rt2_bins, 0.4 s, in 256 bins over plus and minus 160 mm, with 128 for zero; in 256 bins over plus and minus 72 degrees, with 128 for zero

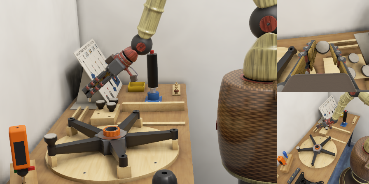R 700 -8 155, 77 8 -64, 10 -99 0, 40. Base. Camera 87 1429 582, 27 -92 -28, -96 -27 -4

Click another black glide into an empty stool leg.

0 140 207 124 128 128 133 198 128 128 128
